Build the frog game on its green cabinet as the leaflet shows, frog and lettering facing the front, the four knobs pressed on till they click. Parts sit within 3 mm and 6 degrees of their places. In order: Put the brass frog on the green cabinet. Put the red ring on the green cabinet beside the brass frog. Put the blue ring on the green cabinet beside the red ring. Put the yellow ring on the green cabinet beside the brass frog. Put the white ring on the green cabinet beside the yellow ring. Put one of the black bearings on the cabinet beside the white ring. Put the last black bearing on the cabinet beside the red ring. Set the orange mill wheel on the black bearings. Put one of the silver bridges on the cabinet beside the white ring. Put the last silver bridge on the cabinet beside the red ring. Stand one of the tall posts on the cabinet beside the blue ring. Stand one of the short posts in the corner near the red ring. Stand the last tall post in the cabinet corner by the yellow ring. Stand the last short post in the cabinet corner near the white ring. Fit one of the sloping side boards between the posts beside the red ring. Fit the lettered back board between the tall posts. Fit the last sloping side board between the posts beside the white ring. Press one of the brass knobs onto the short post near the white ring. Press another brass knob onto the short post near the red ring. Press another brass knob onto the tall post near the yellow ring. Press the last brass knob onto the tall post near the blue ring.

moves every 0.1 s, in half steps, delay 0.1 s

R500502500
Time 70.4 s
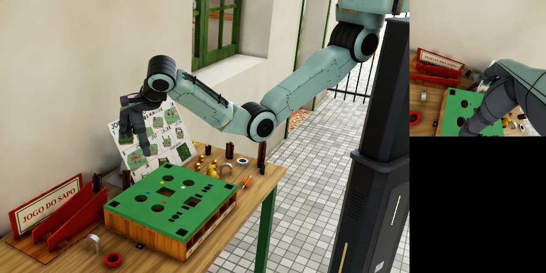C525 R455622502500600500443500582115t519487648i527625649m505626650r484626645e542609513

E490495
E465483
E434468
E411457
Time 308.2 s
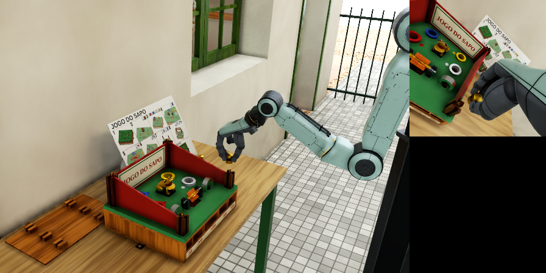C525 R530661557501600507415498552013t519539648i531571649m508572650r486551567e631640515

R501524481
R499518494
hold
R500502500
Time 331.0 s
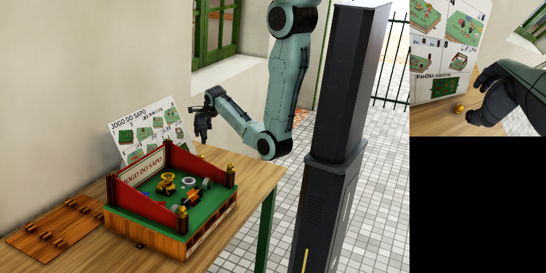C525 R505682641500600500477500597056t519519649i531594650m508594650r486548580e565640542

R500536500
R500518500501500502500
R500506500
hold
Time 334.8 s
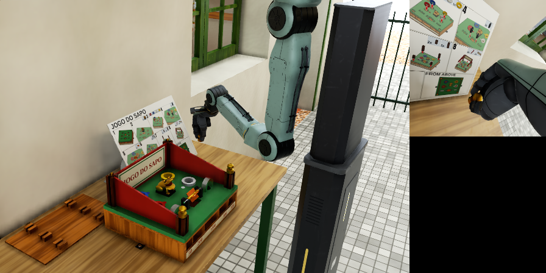C525 R504675638501600502465498594013t519540648i531571650m508573650r486552568e566640541

R469398455499480498500
R461410440500482500500
R452432424502482499500
R444454410501480498500
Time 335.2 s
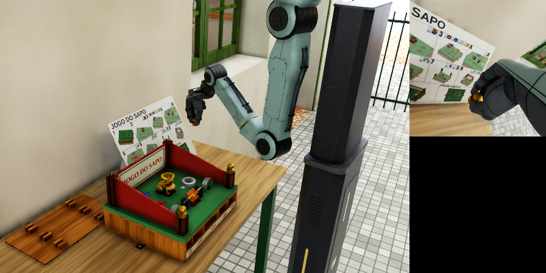C525 R497654627502600504452497588013t519540648i531571650m508573650r486552568e564640543

R438476401499480498500
R437492399500480500500
R437500397500482500500
R437504399500482500500
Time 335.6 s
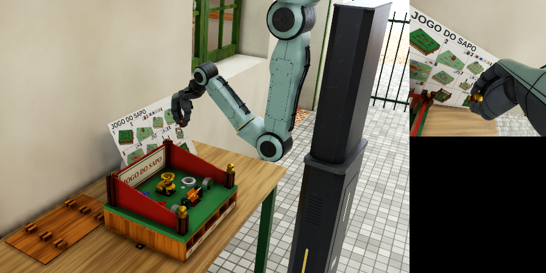C525 R485649608502600506441496580013t519540648i531571650m508573650r486552568e565640542

R445504413500484500500
R457506433498486501500
R475514461498492501500
R489522484
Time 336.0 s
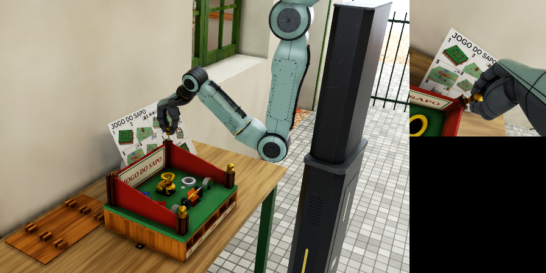C525 R474649589502600508432496573013t519540648i531571650m508573650r486552568e564640542

R497518497
hold
hold
hold
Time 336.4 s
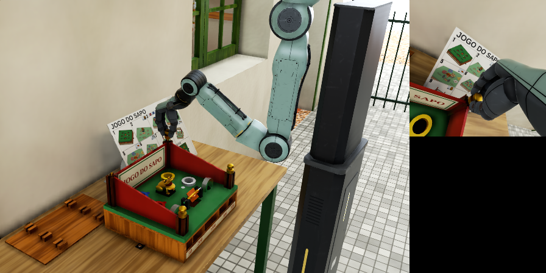C525 R472652587502600507431496572013t519540648i531571650m508573650r486552568e565640541

R501504498501498504500
R503504497505498511500
R503504497505500511500
R503508497502500506500
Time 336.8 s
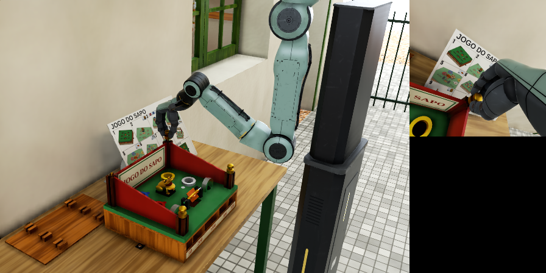C525 R472652587497600509431492572013t519540648i531571650m508573650r486552568e569640540

R500512500
R498514501
R500514500
R502512499
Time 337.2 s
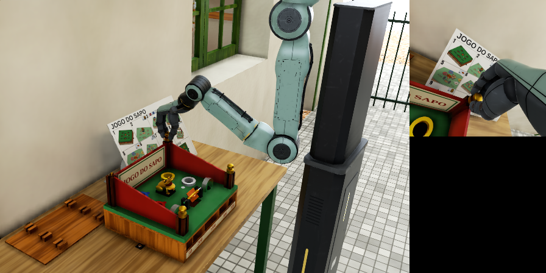C525 R472654587496599509431490572013t519540648i531571650m508573650r486552568e572640539

R500508500
R500506500t500514496m500491496
hold
hold
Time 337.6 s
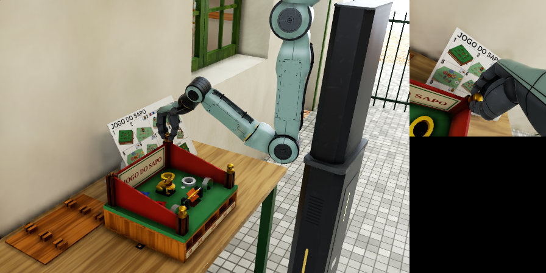C525 R473655587496599509431490572013t519540648i530571650m508573650r486552568e572640539

R500510500t501517494i499491497m500489495
R500514500t502524492i498488496m499486494
R500518500500500500500t503525491i498487496
R500522500m499486493
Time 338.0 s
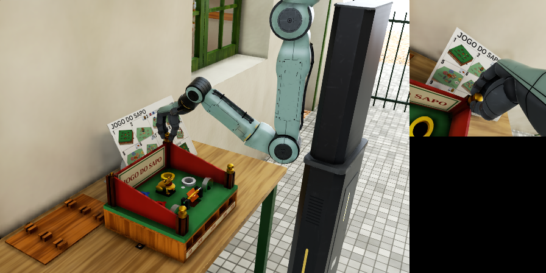C525 R472655587495599510431490571012t518541648i531571649m508573650r486552568e573640539

R500526500
R500528500t505525490m500487494
R500528500i497487495
hold
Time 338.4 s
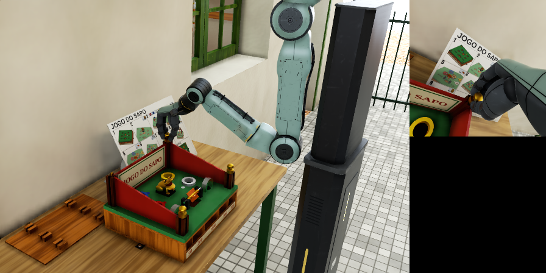C525 R472656587494599510431489571011t518542647i531570650m507573649r486552568e573640539

hold
R501532502
R501534502
R500534500
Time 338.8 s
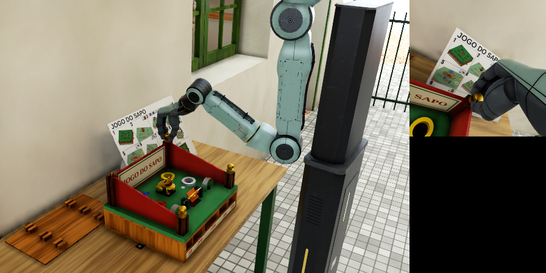C525 R472656587494599510431488571011t518542647i531571650m507573649r486552568e573640538

hold
hold
R500516500t503518494i498490497m500490496
R500500500t501506498i499497499m500496499
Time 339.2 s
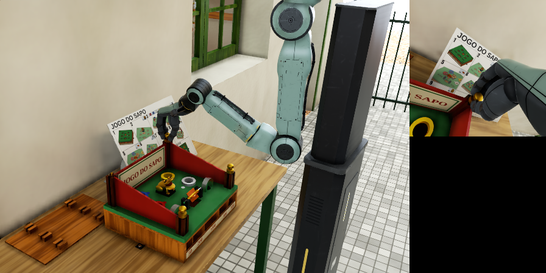C525 R473656587494599510431489571011t518542647i531571650m507573649r486552568e574640539

R499498502t500499500i500501500m500500499
Rm500501500
Ri500501500
Rt500500499i500501500m500501500
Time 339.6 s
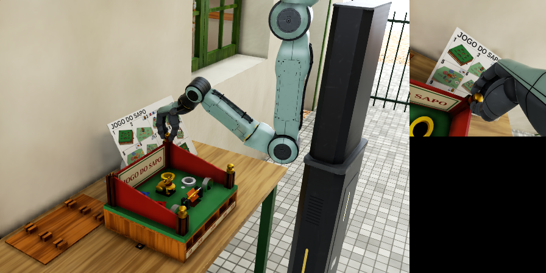C525 R472655587496599509431490572015t518540647i531573650m507575650r486552568e573640539

Rt500498500i500503500m500503500
Rt501493500i500508499m500507499r500498503
Rt501491501i500509499r500497507
Ri500506500m501503500r500497508
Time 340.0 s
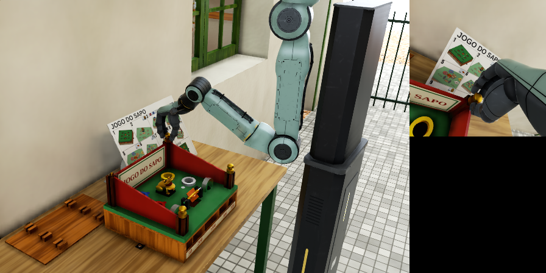C525 R472655587495599509431490572021t518537647i531576650m507578650r486552568e573640539

R502498499m501501501r500498508
R500482500t501495501i500504501m501504501
R498462501t501493501i500507500m500508500r500500503
R500436506500498500500t501490501i500510500m500510500r500500502
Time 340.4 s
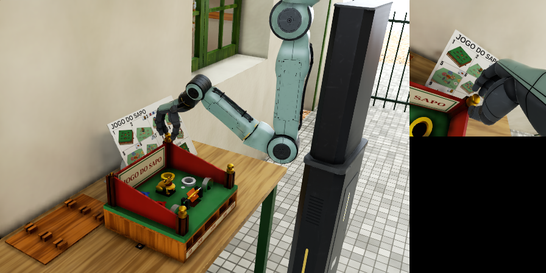C525 R473652587495599510431490571036t519528648i531584650m508584650r487548578e572640539

R499422519t500491500i500508500m500509500
R500438554500496500500i500505500m500505500
R500462585499494498500
R500480606500494500500t500499500
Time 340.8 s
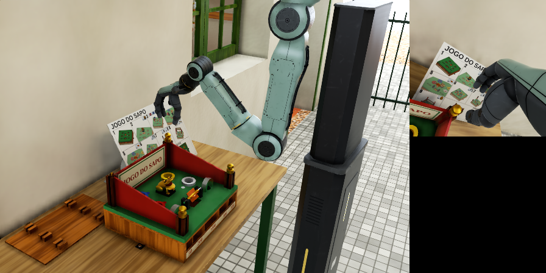C525 R472638592495599510429489570055t519519649i531593650m508593650r487548580e561640543

R500494614500496500500
R501502616500496500500
R501502618501494502500
R500502620501494502500
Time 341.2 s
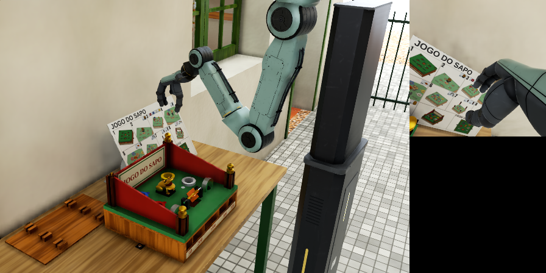C525 R472635620495600508426491566056t519518648i531593650m508594650r487548580e551638554

R500504620
R500504620502496501500
R500502620502494501500
R498502621501494502500
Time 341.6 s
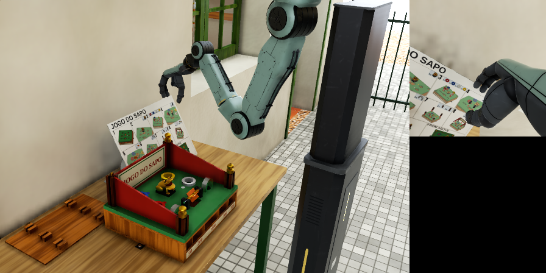C525 R473636647494600507423490563056t519518648i531593650m508594650r487548580e544634569

R500504620501496502500
R499514616502496501500
R499530608502494501500
R497564582502494501500
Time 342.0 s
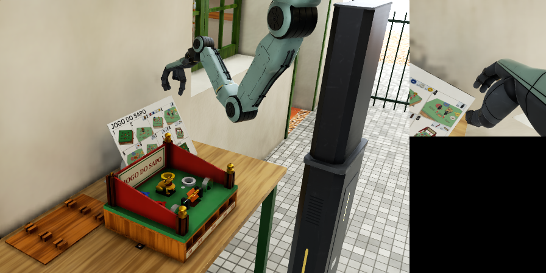C525 R473637673493600507420490560056t519518648i531593650m508594650r487548580e540626587

R499598550502496501500
R499618525501496502500
R497624513500496500500
R498628507502494499500
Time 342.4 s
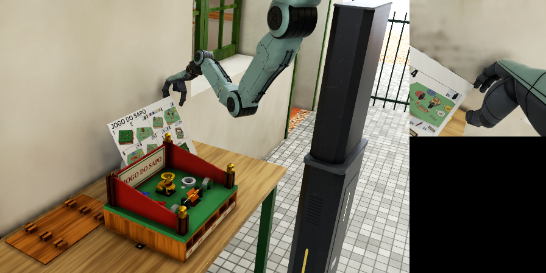C525 R473658684492600505418490556056t519518648i531593650m508594650r486548580e541623592

R497628503502494501500
R498614501501496502500
R499592498501496502500
R497566497
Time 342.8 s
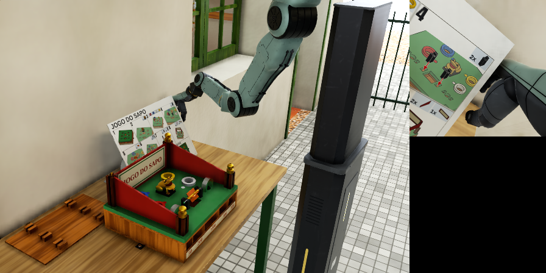C525 R473682685491599505416490553056t519518648i531593650m508594650r486548580e542623593

R497548497
R499528496
R499512496
hold
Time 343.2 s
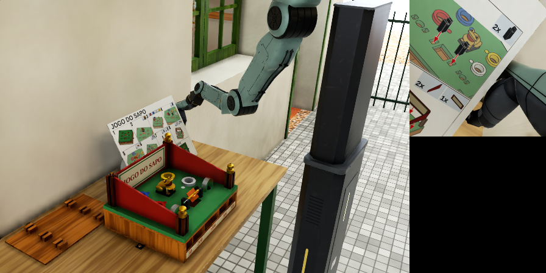C525 R473690685491599505415489552056t519518648i531593650m508594650r487548580e541622594

hold
hold
hold
R500502500502488499500
R502502501504478499500
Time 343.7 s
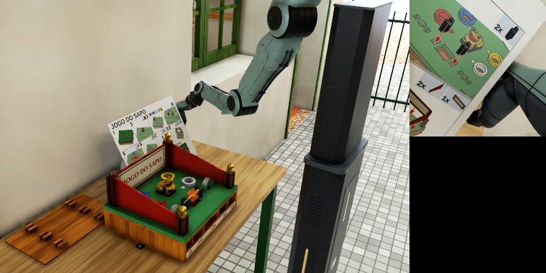C525 R472691685491599506415489551056t519518648i531593650m508594650r487548580e541623593

R503502503506472498500
R501502502506470500500
R501504502504474501500
R502502501504480499500
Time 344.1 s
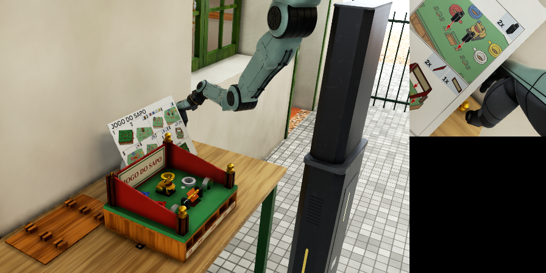C525 R473691685490599508406488531056t519518648i531593650m508594650r487548580e541619598

R502502499502490499500
R500502500
hold
hold
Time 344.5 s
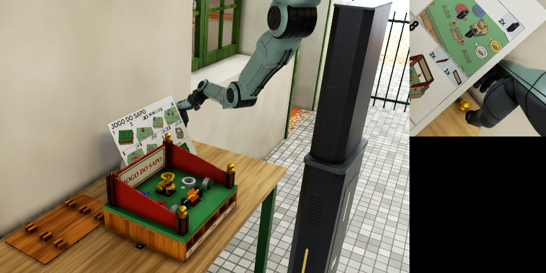C525 R473691685489599509404488525056t519518648i531593650m508594650r487548580e541618601

R498516501500502500500t500502500i500498500m500498500
R494532502500504500500t500506500i500495500m500495500
R492546502500506500500t500509500i500492500m500491500
R492552502500508500500t500511500i500490500m500489500
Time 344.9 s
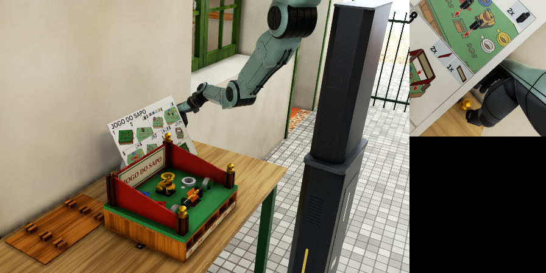C525 R472695686490599509404488527050t519521649i531590650m508591650r487548580e540617602

R494548502t500511500i500489500m500489500
R496538501500502500500t500510500i500489500m500489500
R497526503t500510500i500489500m500489500
R499520502t500510500i500490500m500494500
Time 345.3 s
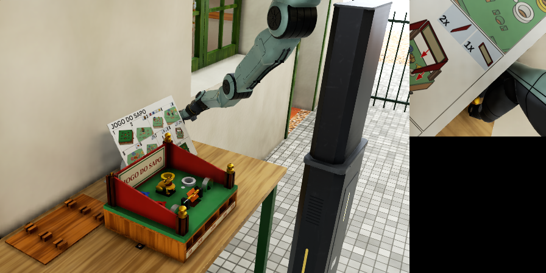C525 R471704686490599508405488530024t519534649i531577650m508577650r487548580e537611607

Rt500508500i500495500m500494500
Rt500501499i499499499m500498499
Rt501507497i499496498m499494497r500500498
Rt502514495i498493497m499492496r500500496
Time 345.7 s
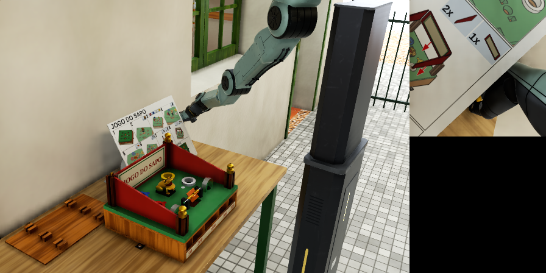C525 R471705686490599509405488530016t519538649i531572650m508573650r487548580e536608609

Rt502517494i499492497m499492496
Rm500492497r500500496
Rt501513496i499493498m500493497r500500497
Rt501510497i499495499m500494498r500500497
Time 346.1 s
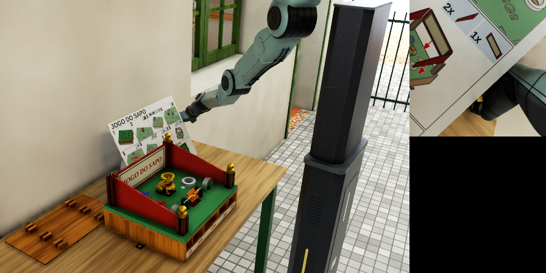C525 R471706686490599509405488530013t520539648i531571649m508571649r487548575e536608609

Rr500501497
Rr500501497
Rr500501497
hold
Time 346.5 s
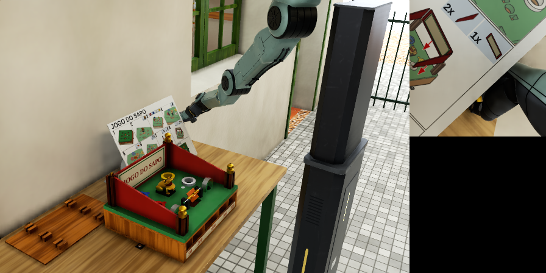C525 R471706686490599509405488530013t520539648i531571650m508571650r486549571e536608609

R498500501t500510497r500501497
R499488502
R499472502
R498460501m500495498r500502499
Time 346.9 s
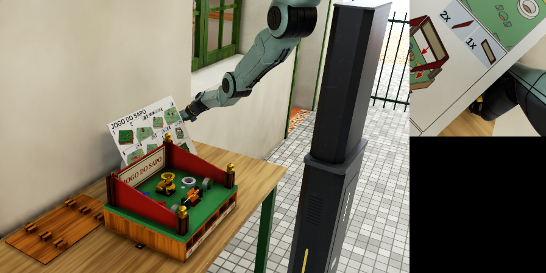C525 R471703686490599509405488530013t520539648i531571650m508571650r486550568e537610608

R499448498499502498500t500512497m500494498
R500438500t501513496i499494498
R500430500500502500500t501516496i498493498m500492497
R499418498500502500500t501516495
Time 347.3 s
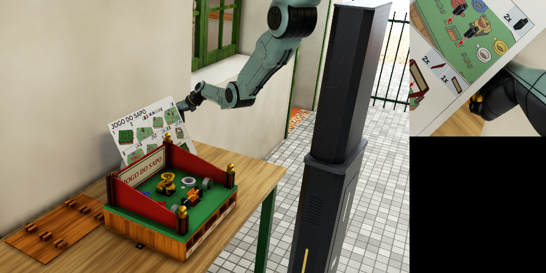C525 R471690686491599509406488531013t519539648i531571650m508571650r486552567e540617600

R497404497498504499500
R496390495498504499500i499492497
R496378493499504498500
R497374488
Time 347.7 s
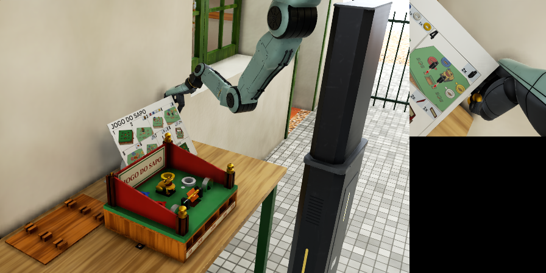C525 R471667685492599509407489534013t519539648i531571650m508571650r486552567e541621596

R496374485498504499500
R492382469497504497500
R484392450497504497500
R478428421
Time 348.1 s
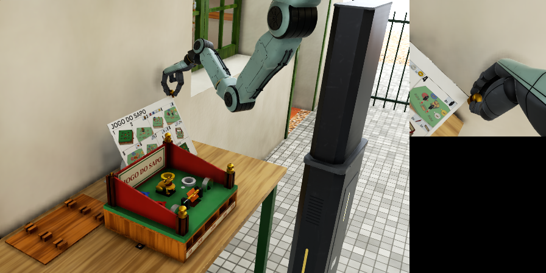C525 R470640679494599509408491537013t519539648i531571649m508571650r486552567e539620597

R472472390498502499500
R468498374498504499500
R467504370499504498500
R467504372497502497500
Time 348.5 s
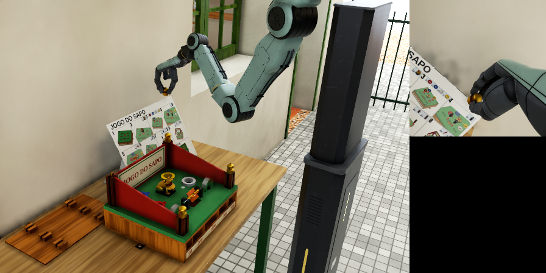C525 R464633655494599509409491540013t519539648i531571649m509571650r486552567e537626585

R467504372497502497500
R470504374498504499500
R470504374498504499500
R469504372498502499500
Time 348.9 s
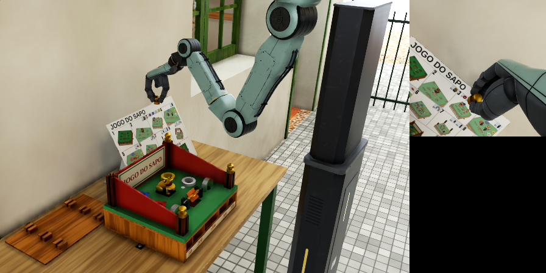C525 R457634627496600508410493543013t519539648i531571649m509571650r486552567e537632569

R468502374498502499500
R468502374498504499500
R470504375497504497500
R469504374497504497500
